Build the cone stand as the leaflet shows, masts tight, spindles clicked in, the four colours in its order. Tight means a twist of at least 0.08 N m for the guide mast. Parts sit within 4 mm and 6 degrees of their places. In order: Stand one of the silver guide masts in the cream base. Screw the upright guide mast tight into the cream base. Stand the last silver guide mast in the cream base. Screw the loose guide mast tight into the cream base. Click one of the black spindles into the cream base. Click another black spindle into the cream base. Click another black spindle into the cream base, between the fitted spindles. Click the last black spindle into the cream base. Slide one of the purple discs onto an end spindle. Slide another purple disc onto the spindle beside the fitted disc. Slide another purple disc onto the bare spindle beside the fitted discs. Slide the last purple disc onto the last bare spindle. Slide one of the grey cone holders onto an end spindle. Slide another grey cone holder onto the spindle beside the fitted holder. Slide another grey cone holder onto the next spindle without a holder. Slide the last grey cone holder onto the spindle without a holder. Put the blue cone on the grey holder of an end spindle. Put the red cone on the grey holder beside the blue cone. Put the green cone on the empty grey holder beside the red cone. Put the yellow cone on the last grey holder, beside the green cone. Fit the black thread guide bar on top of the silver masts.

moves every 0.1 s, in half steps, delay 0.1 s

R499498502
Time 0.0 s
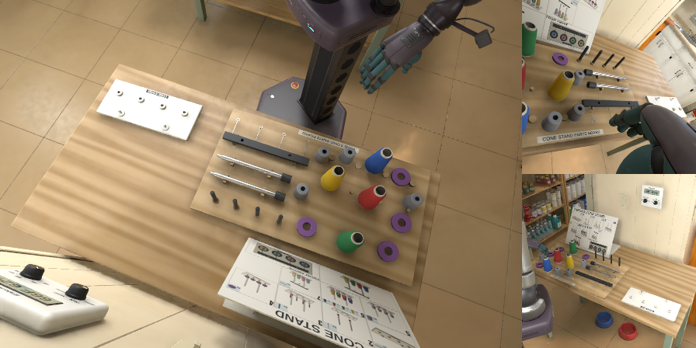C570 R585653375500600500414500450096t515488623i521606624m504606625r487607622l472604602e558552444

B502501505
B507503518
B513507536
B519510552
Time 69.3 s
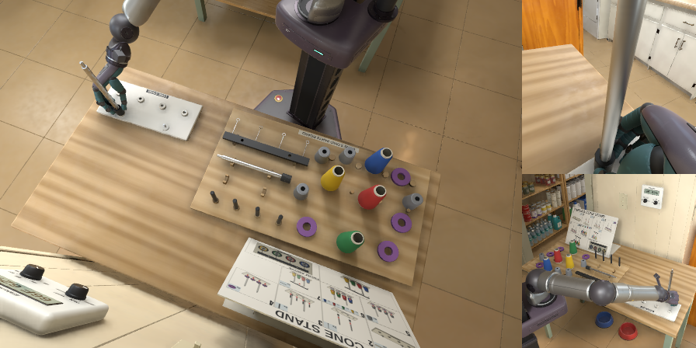C570 R392703382514587452404500472019t515531624i521565626m504564625r488559621l473560609e466611466

R509500500501552498500t503521493i499486496
R507500499500554500500t503522492i499485495m501492497
R506500501500554500500
R506500501502554501500
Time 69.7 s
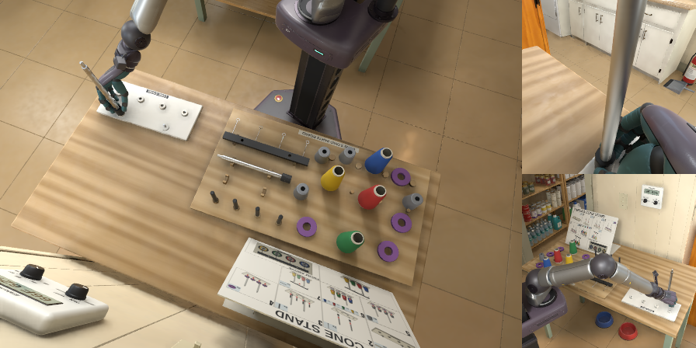C570 R392703381501587450400501499019t515531624i521565626m504564625r488559621l473560609e470594441

R506498501502554501500
R506498501502554501500
R504498500502554501500
R504498500500554500500
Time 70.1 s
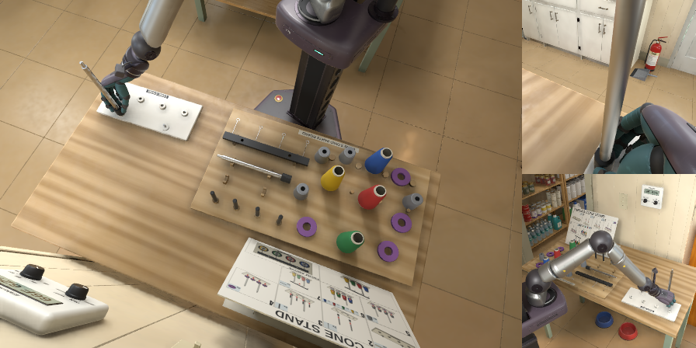C570 R392703382487587452404501528019t516531624i521565626m504563625r488559621l473560609e480590413

R505498498500552500500
R504498500500546500500
R503498499502540501500
R503496499
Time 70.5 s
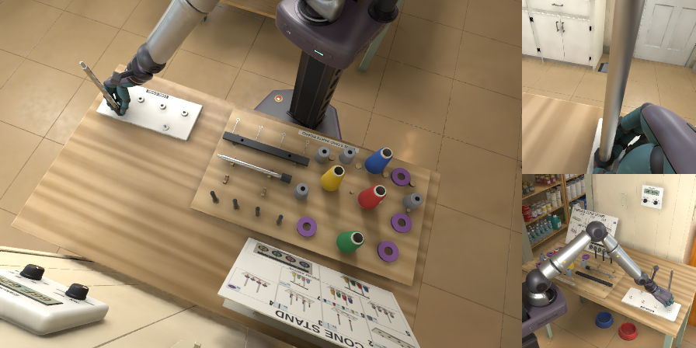C570 R392703381475587457415501552019t516530624i521565626m504563625r488559621l473560609e492596390

R503496499502516501500
hold
hold
hold
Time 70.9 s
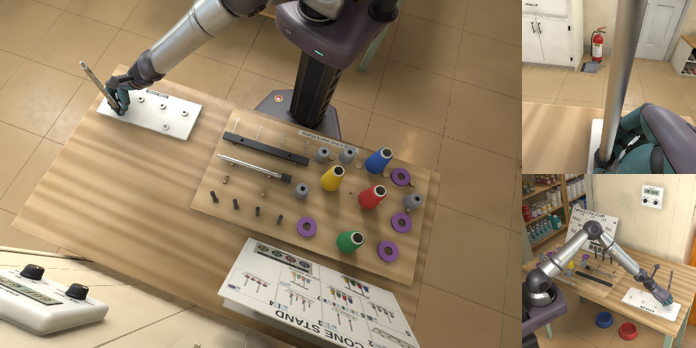C570 R392703381470587461420500560019t516530624i521565626m504563625r488559621l473560609e496599384

R501498503
Rt500512497i500493498m500497499
Rt501500500i500499500m500499500
Rt500498500i500502500m500502500r500502500l500502500
Rt500496500i500504500m500504500r500505500l500505500
Rt500491500i500509500m500510500r500513500l499513500
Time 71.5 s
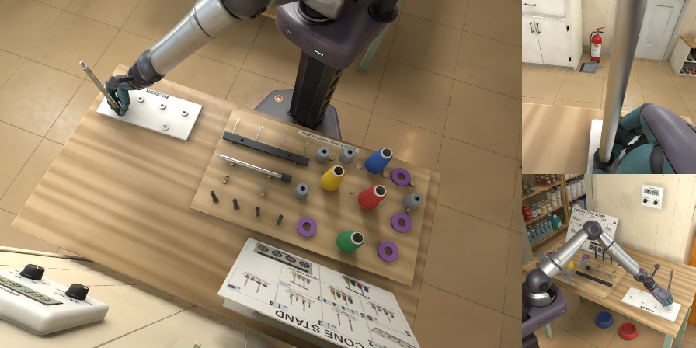C570 R392703381470587461420500560024t516527624i521567626m504565625r488561621l473562609e496599384

Rt499492500r500513500l499513500
Rt499495500i500504500m500505500l500510500
hold
hold
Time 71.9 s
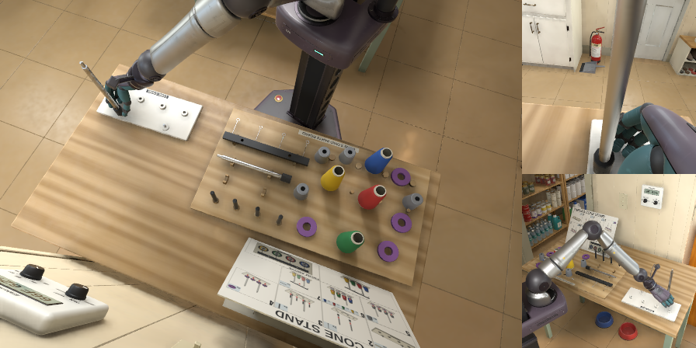C570 R392703381470587461420500560039t515520624i521574626m504573625r488574621l472576609e496599384

hold
R499500502500488500500
R498500504498478499500
R497498505498466499500
R497498505498458499500
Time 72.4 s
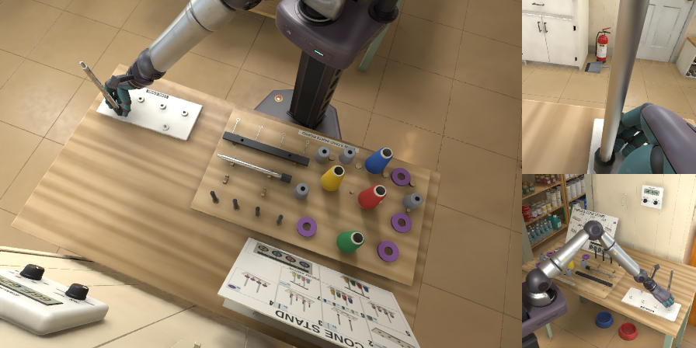C570 R392703382474587458415500553039t515520624i521574626m504573625r488574621l472576609e491595392

R498496504499452502500
R497496501499448502500
R497494501499446502500
R496494500497446501500
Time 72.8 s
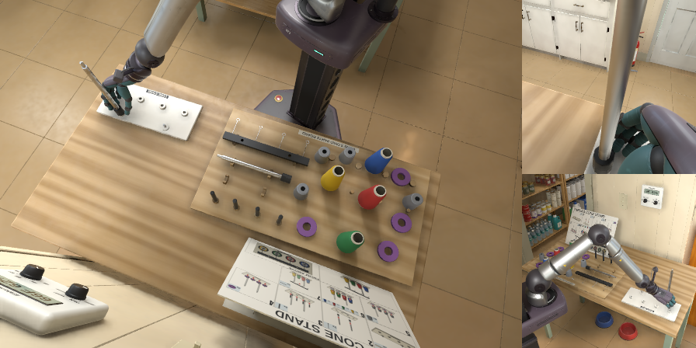C570 R392704382486587453404500529039t515520624i521574626m504573625r488574621l472576609e479590415

R497494501497446501500
R497494501497446501500
R497494501497446501500
R495494502497446501500
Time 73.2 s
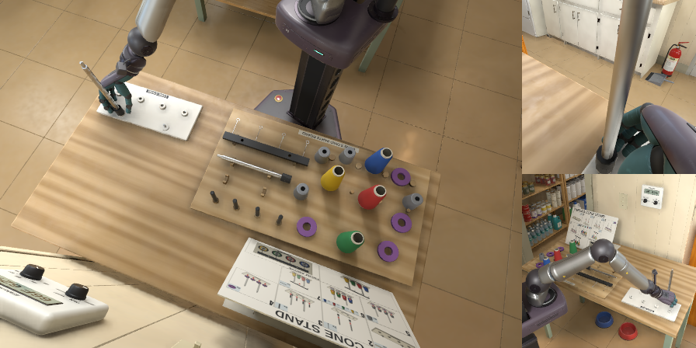C570 R393704381501587451400501499039t515520624i521574626m504573625r488574621l472576609e470595443

R494492503499446502500
R493492505499448502500t500506500i500494500m500495500r500496500l500495500
R493492505499454502500e487632618
R495494504497462501500t500506500i500493500m500495500r500496500l500495500e493616582
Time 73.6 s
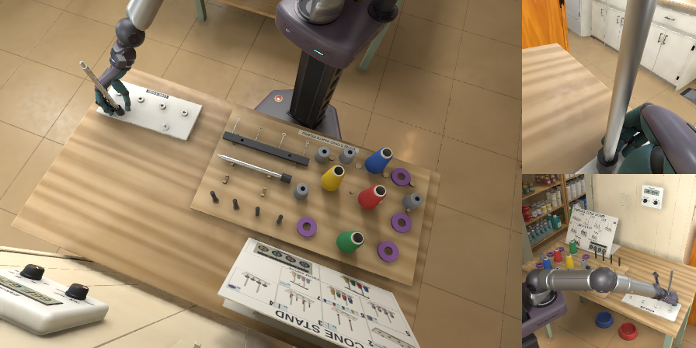C570 R392703381513587453403500474034t515523625i521571626m504571625r488572621l472573609e466608463

R498496504498476499500t500505500i500493500m500495500r500496500l500495500
Rt500504500i500493500m500495500r500496500l500495500
Rt500504500m500495500r500496500l500495500
R504498500500498500500t499500500i500498499m500495500r500496500l500495500
